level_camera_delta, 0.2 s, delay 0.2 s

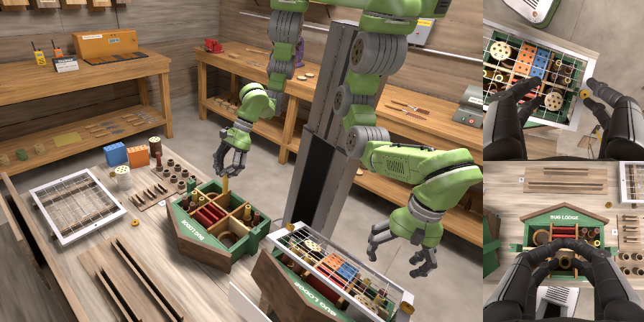R -20 538 699, -32 87 -37, -76 -1 65, 0, tips 18 -6 146, 18 7 146, -18 18 146, -18 -13 147. L 390 519 384, 0 100 0, 90 0 -44, 70, tips 19 43 147, 18 -43 147, -18 -43 147, -18 43 147. Base. Camera 1581, 4 57 82, 100 -7 0

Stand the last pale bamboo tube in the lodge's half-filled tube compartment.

R572510433499479500501t500502499i500497499m500494498r500506498 L500500500t500500500i500500500m500500500r500500500
